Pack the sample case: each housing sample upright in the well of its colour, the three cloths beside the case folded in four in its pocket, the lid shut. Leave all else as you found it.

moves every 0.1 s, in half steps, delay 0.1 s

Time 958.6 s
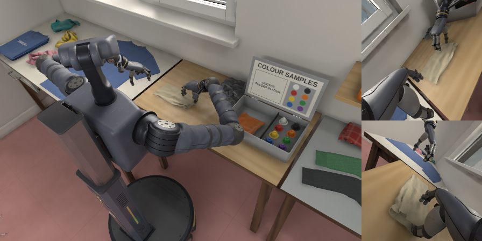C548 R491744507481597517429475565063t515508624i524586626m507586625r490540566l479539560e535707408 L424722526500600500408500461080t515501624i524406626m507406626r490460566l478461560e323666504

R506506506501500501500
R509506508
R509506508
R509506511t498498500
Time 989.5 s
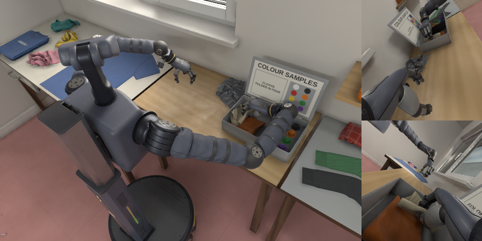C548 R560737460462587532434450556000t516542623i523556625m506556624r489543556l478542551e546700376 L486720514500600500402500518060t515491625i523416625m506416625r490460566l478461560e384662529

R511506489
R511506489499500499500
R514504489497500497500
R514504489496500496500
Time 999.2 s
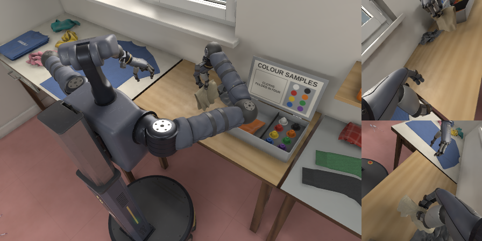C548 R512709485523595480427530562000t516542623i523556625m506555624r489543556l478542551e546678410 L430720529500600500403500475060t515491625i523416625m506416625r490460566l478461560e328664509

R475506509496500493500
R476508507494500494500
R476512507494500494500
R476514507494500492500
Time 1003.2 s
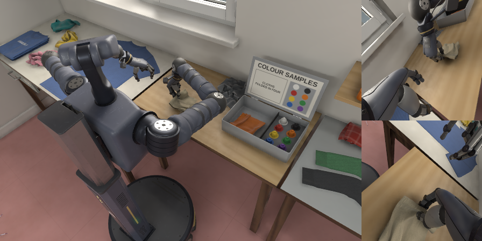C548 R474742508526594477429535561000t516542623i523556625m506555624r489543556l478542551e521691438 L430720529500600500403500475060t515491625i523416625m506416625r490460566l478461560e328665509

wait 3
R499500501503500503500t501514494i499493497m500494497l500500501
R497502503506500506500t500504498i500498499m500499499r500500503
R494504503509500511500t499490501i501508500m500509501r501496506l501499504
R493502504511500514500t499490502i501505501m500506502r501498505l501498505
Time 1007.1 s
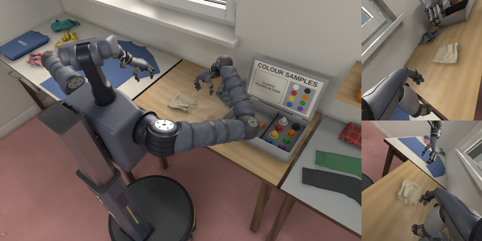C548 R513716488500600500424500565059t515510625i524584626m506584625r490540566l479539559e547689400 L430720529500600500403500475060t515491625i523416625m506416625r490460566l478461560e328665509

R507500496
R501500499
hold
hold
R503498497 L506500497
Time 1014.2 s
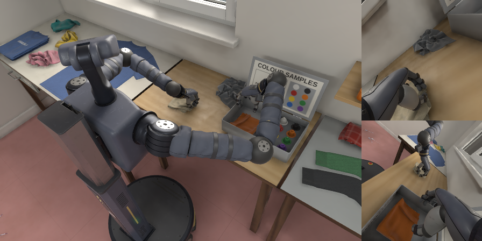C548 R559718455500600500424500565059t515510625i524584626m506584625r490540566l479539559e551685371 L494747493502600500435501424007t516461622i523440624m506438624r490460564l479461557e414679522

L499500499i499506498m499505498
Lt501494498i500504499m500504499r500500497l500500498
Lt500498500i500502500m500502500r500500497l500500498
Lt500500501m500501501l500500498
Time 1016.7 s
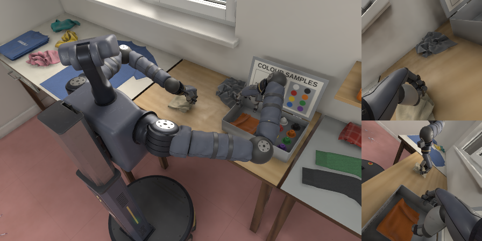C548 R559718455500600500424500565059t515510625i524584626m506584625r490540566l479539559e551685371 L493741494502600499435501424000t516450620i524446625m505452621r490457556l478458551e413675523

L499490501
hold
hold
hold
L497498500500502500500
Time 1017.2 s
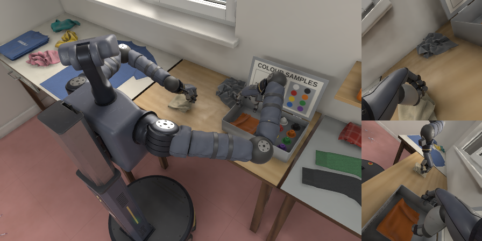C548 R559718455500600500424500565059t515510625i524584626m506584625r490540566l479539559e551685371 L493740494502600499435501424000t516450620i524446625m505452621r490457556l478458551e412674523

L496492501
L496484504500506500500
L494476506500510500500
L490472507500512500500
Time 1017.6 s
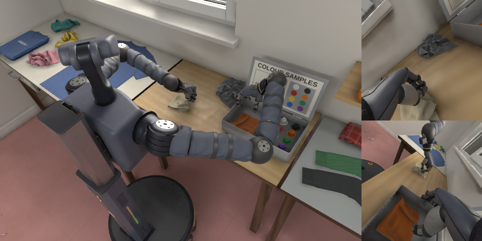C548 R559718455500600500424500565059t515510625i524584626m506584625r490540566l479539559e551685371 L492738495501600499433501426000t516450620i524446625m505452621r490457556l478458551e411673524

L489470509501512501500
L487470510501512501500
L487472510500514503500
L487474513499514501500e470472510
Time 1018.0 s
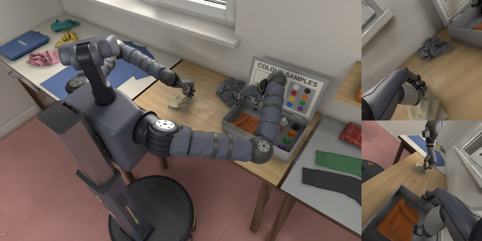C548 R559718455500600500424500565059t515510625i524584626m506584625r490540566l479539559e551685371 L490731497501600500426501432000t516450620i524446625m505452621r490457556l478458551e406669525

L485474513500514500500e466476509
L482474516500516500500m500504498e465478507
L482476516500516500500e462484507
L480478517500516500500
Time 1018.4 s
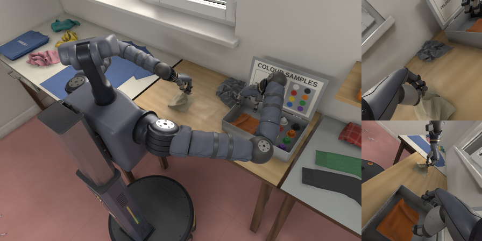C548 R559718455500600500424500565059t515510625i524584626m506584625r490540566l479539559e551684371 L486725500500600500418500442000t516449620i524446625m505453621r490457556l478458551e397663528

L478480517500518500500t503485492i496512495
L478478520500518500500
L476482521500516500500
L475486520500516500500
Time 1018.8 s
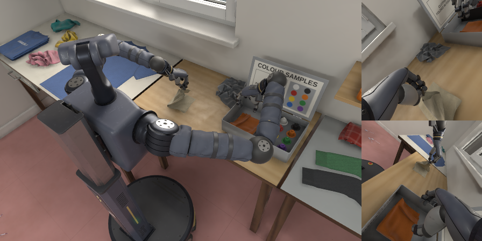C548 R559718455500600500424500565059t515510625i524584626m506584625r490540566l479539559e551684371 L482722504500600500412500452000t515449620i523445625m505453621r490457556l478458551e390661529

L475488520500516500500
L476490521500518500500
L476492521500518500500
L475492520500518500500
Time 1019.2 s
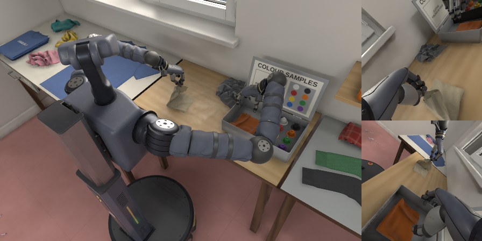C548 R559718455500600500424500565059t515510625i524584626m506584625r490540566l479539559e551684371 L477719508500600500407500464000t515449620i523445625m505453621r490457556l478458551e380660529

L473492521500516500500
L473494521499516501500
L473496521499518501500
L473496521500518500500
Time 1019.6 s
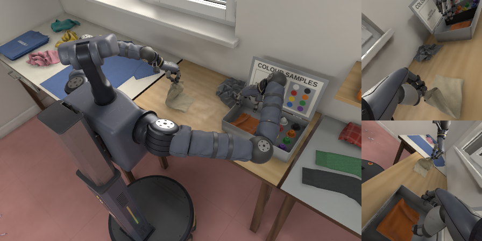C548 R559718455500600500424500565059t515510625i524584626m506584625r490540566l479539559e551684371 L471718513500600500403500477000t515449620i523445625m505453621r490457556l478458551e369659528

L473498521500518500500
L473502521500518500500
L475504523500518500500e467500493
L475508523500520500500i498514494e473502493
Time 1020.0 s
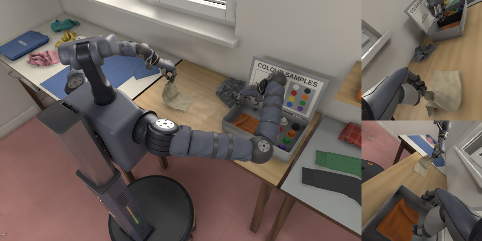C548 R559718455500600500424500565059t515510625i524584626m506584625r490540566l479539559e551684371 L465718518500600500400500490000t515449620i523445625m505454621r490457556l478458551e362660526

L473508521500520500500e472502492
Re501500499 L475512520500518500500
L475512520500518500500
L476512519500520500500
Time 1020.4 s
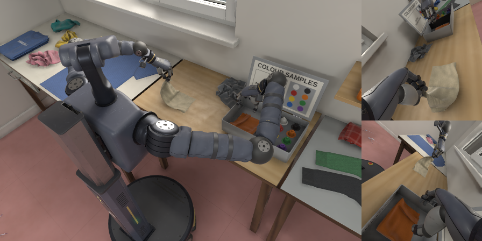C548 R559718455500600500424500565059t515510625i524584626m506584625r490540566l479539559e551685371 L460720521500600500400500503000t516449620i524446625m505454620r490457556l478458551e358660525

L475516517500520500500
L478516517500518500500
L479516519500518500500
L478520517500518500500
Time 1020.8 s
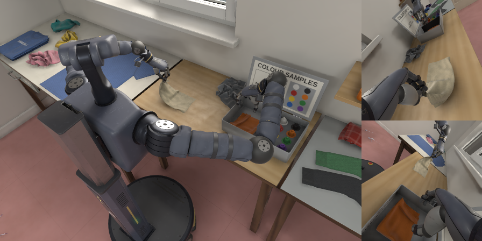C548 R559718455500600500424500565059t515510625i524584626m506584625r490540566l479539559e551684371 L455723525500600500401500517000t516449620i524446625m505454620r490457556l478458551e354662524

L479522516500518500500
L480524514500516500500
L480524514500516500500
L482522513500516500500
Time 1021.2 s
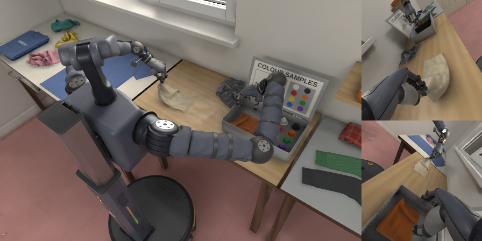C548 R559718455500600500424500565059t515510625i524584626m506584625r490540566l479539559e551684371 L451728529500600500404500529000t516449620i524446625m505454620r490457556l478458551e352665524

L485520510500514500500
L490514507500510500500
L494510503
L499504501501502501500
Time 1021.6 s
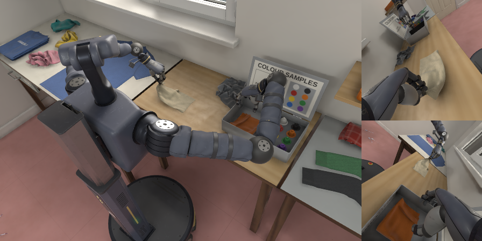C548 R559718455500600500424500565059t515510625i524584626m506584625r490540566l479539559e551684371 L448732531500600500407501538000t516449620i524446625m505454620r490457556l478458551e352668523

hold
L500500500
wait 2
L500500503
L501500504
L503502508
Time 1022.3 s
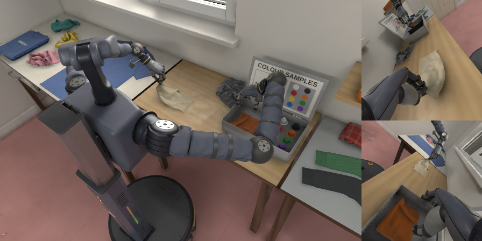C548 R559718455500600500424500565059t515510625i524584626m506584625r490540566l479539559e551684371 L448732531500600500407500538000t516449620i524446625m505454620r490457556l478458551e352668523

L504504513
L503504517
L502506518
L500508517
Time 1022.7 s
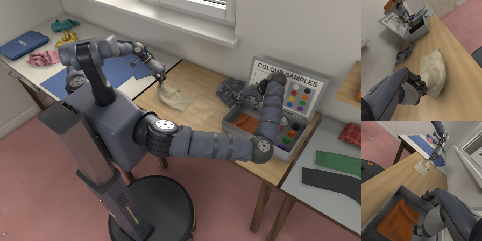C548 R559718455500600500424500565059t515510625i524584626m506584625r490540566l479539559e551684371 L449733534500600500407500538000t516449620i524446625m505454620r490457556l478458551e354669524

L500508517
L499510516500498500500
L499512516
L497512514500496500500
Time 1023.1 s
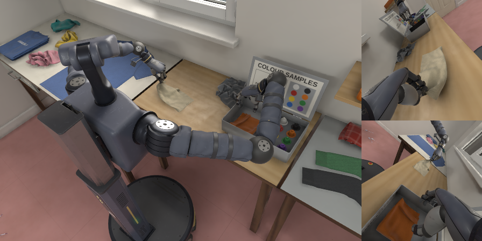C548 R559718455500600500424500565059t515510625i524584626m506584625r490540566l479539559e551684371 L449735538500600500407500537000t516449620i524446625m505454620r490457556l478458551e355670524

L496514516
L493514513500496500500
L494514509500496500500
L493514507501494499500
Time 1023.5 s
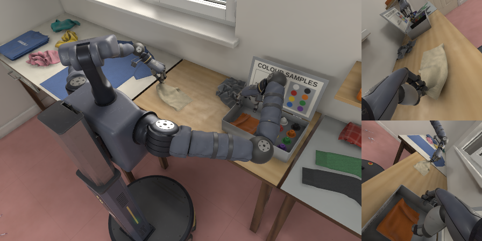C548 R559718455500600500424500565059t515510625i524584626m506584625r490540566l479539559e551684371 L448738540500600500406500535000t516449620i524446625m505454620r490457556l478458551e355671524

L487516504501494499500
L484516502500494500500
L483514500500492500500
L484512499500492500500
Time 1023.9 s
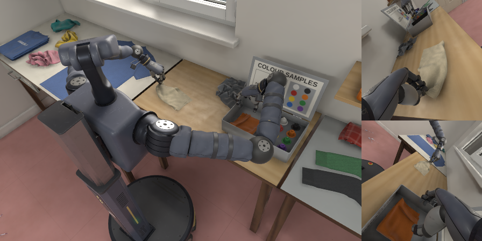C548 R559718455500600500424500565059t515510625i524584626m506584625r490540566l479539559e551684371 L446741541500600500405500531000t516449620i524446625m505454620r490457556l478458551e353672524

L484512499500494500500
L486512500500496500500e491492497
L487510499500496500500e491492497
L492506500500496500500e494502497
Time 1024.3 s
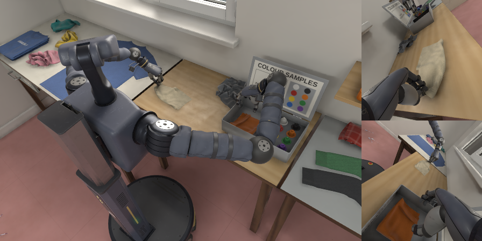C548 R559718455500600500424500565059t515510625i524584626m506584625r490540566l479539559e551684371 L443744541500600500404500527000t516449620i524446625m505454620r490457556l478458551e350672522

L494504500i497512495e494504497
L493500501t502493497i498507497m501498501r500501502l500501501
L493498501t500506502i499501499m501492503r500501504l501501503
L492494503t499524505i500488501m501479505r500502508l501503506
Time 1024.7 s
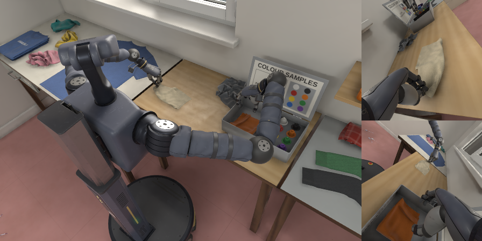C548 R559718455500600500424500565059t515510625i524584626m506584625r490540566l479539559e551684371 L441744541500600500403500525000t516449620i524445625m505454620r490458557l478459551e348672522

L492492506t499518504i500497500m501487505l501502507
L489488506t499521503i501490500m501484503
L489482506t500506501i499497500m500497501r500500502
L492472506t500511500i499489500m500490500r500500502l500500501
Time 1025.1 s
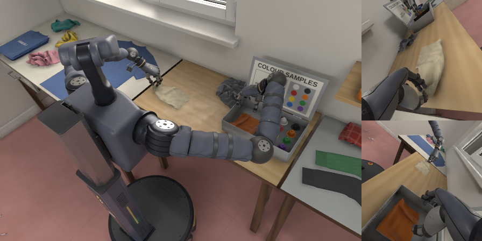C548 R559718455500600500424500565059t515510625i524584626m506584625r490540566l479539559e551684371 L439743542500600500403500525015t515468624i525439625m506438625r490459564l479461558e347671521

L494466503t500503500i499497500m500498500l500500501
L494460500t500510500i500490500m500490500
L493456499t500502500i500498500m500498500
L496454499t500510500i500490500m500490500
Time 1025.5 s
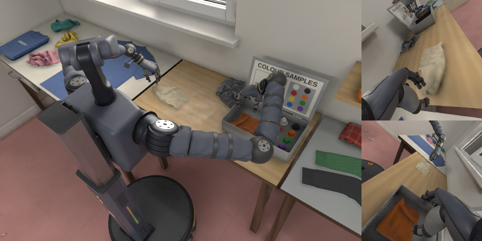C548 R559718455500600500424500565059t515510625i524584626m506584625r490540566l479539559e551684371 L437736543500600500403500525031t515476624i524431625m506430625r490459566l479461560e345669520

L499458496t500502500i500498500m500498500
L497468497t500510500i500490500m500490500
L497478497t500508500i500492500m500492500
L499488499
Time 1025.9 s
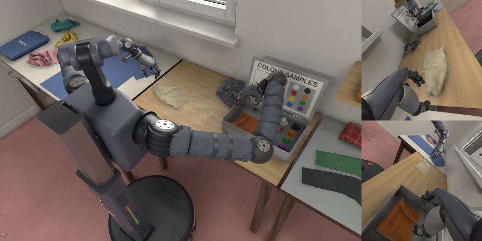C548 R559718455500600500424500565059t515510625i524584626m506584625r490540566l479539559e551684371 L437728542500600500403500525045t515483624i524423625m506423626r490459566l479461560e343667519

hold
hold
hold
R503502500t500501500m500499500
R507504501499500499500t500503500i500497500m500497500
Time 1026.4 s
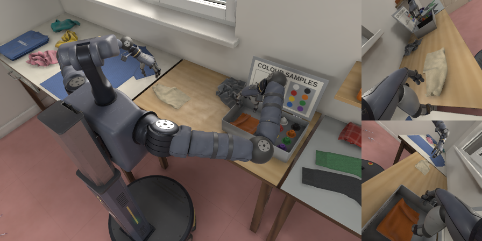C548 R559718455500600500424500565059t515510625i524584626m506584625r490540566l479539559e551684371 L436726542500600500403500525060t515490624i524416625m506416626r490459566l479461560e343667519

R511510503496500496500t501505500
R518514504494500494500t500502500m500497500
R521518504493500493500t500504500i500495500m500495500
R521522507493500490500t500504499i500497499m500497499
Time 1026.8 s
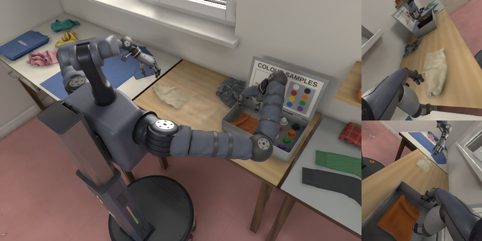C548 R562721456503600497424504565052t515514625i524581626m506581626r490540566l479539559e551684373 L436726542500600500403500525060t515490624i524416625m506416626r490459566l479461560e343667519

R520526505493500490500t500502500i500497500m500497500
R520526505493500490500t500504500i500495500m500495500
R516526507493500490500t500504500
R511526506493500490500t500508500i500495500m500495500
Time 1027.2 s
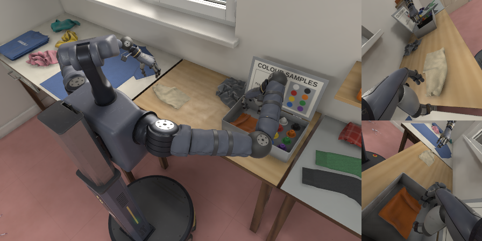C548 R567726457510599491425513564043t515517625i524576625m506575625r490540566l479539559e551685377 L437726542500600500403500525060t515490624i524416625m506416626r490459566l479461560e343667519

R510526504493500493500t500504500i500495500m500495500
R510528504494500494500t500504500i500495500m500495500
R507530504496500493500t500504500i500495500m500495500
R506532503496500493500t500504500i500495500m500495500
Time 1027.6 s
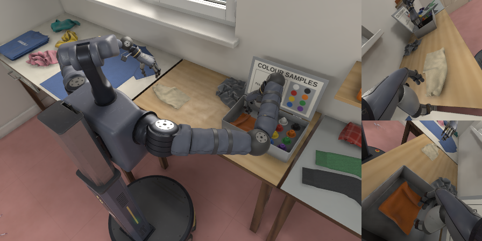C548 R569732458515598486426520564031t515523624i524569625m506569625r490540566l479539559e551686380 L436726542500600500403500525060t515490624i524416625m506416626r490459566l479461560e343667519

R503530503494500494500t500504500i500495500m500495500
R503526503496500496500t500505500i500495500m500495500
R501518501499500496500t500505500m500497500
R501512499t500505499i499497499m500498499
